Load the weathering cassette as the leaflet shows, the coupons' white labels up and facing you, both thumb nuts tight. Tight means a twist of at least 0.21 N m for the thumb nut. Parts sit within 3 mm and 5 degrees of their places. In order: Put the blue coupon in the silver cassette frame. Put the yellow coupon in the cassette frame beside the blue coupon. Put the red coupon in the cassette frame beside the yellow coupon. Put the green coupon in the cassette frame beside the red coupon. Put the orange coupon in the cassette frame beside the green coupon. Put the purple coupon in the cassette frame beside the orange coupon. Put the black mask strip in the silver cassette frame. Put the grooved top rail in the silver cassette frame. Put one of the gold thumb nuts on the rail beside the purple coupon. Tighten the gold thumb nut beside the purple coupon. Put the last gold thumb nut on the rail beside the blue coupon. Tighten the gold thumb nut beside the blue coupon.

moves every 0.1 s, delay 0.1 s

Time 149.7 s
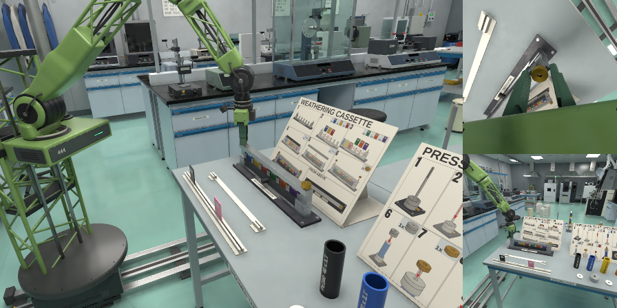C523 R510600515501600500514500599036e438446523

R500500500500462500500
R500500500500461500500
R500500500499461500500
R500500500499461500500
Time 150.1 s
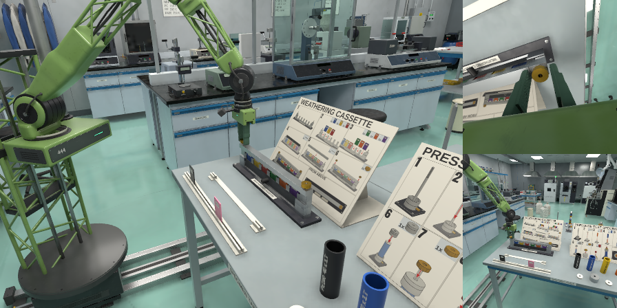C523 R510600514500600500456500590036e438446523

R500500500500461500500
R500500499500461500500
R500500500500461500500
R500500501500461500500
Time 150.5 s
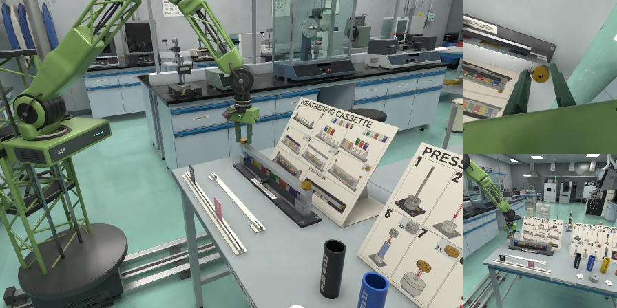C523 R510600514500600500413500549036e438446523

R500500500500461500500
R500500500500461500500
R500500500500462500500
R500500500500462500500
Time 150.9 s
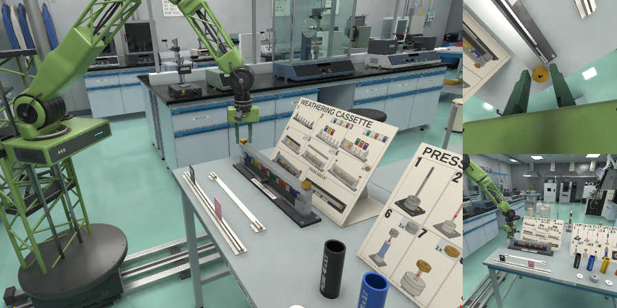C523 R510600514500600500400500491036e438446523

R500500500500466500500
R500500500500473500500
R500500500500484500500
hold
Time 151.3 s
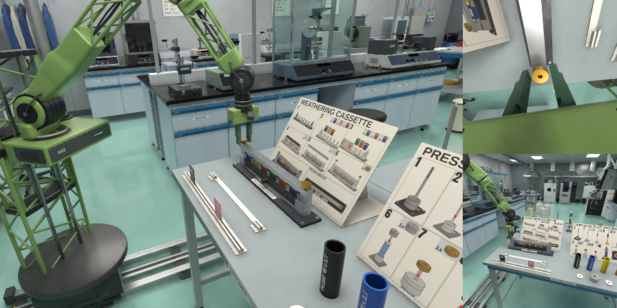C523 R510600515500600500418500443036e438446523

hold
R500500500500501500464
hold
R500500500500500500500
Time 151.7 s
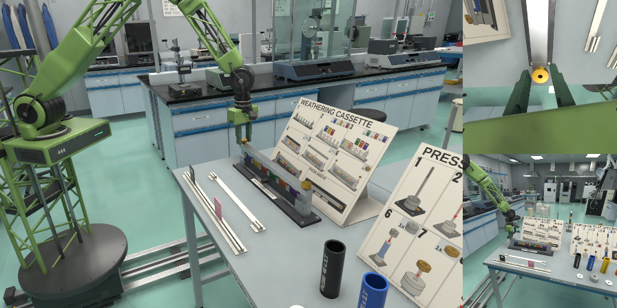C523 R510600514500600500420500440032e438446523

hold
R500500500500502500500
R500500500500512500500
R500500500500523500500
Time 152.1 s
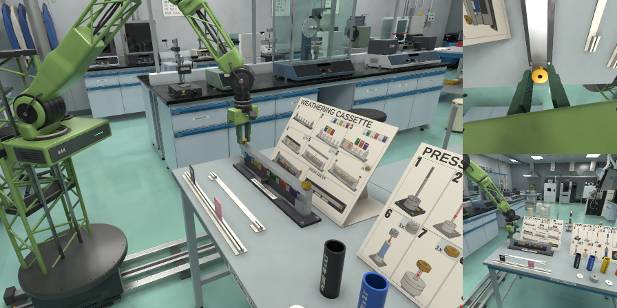C523 R510600514500600500419500441027e438446523

R501500500500531500500
R501500500500536500500
R501500500500539500500
R501500500500539500500
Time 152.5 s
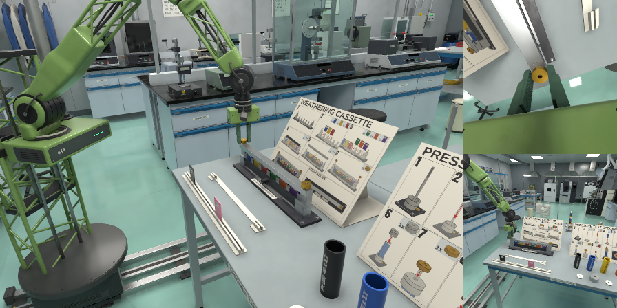C523 R510600514500600500402500481027e438446523

R501500500500539500500
R501500500500539500500
R501500500500539500500
R501500500500539500500
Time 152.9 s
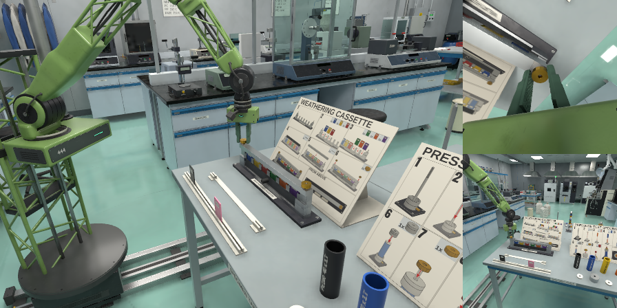C523 R510600514500600500408500540027e438446523

R501500500500539500500
R502500500500539500500
R502500500500539500500
R502500500500540500500
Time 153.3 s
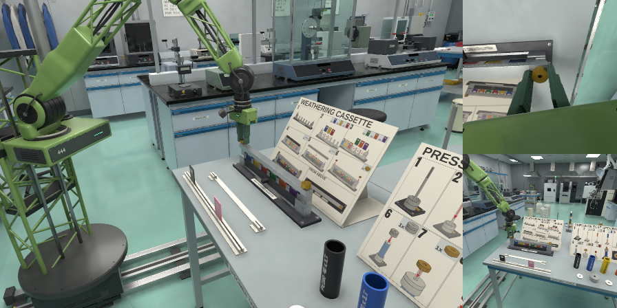C523 R510600515500600500447500585027e438446523

R502500500500540499500
R502500500500539499500
R502500500500539500500
R502500499500539500500
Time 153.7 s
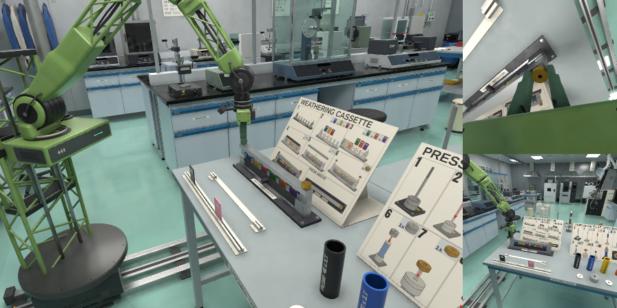C523 R510600515500600500505500600027e438446523

R502500499500539499500
R502500499500539499500
R502500499500539499500
R502500499500539499500
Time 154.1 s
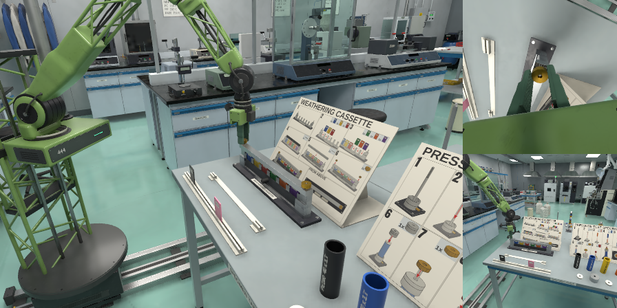C523 R510600515500600500560500580027e438446523

R502500499500539500500
R502500499500539500500
R501500499500539499500
R501500499499539499500
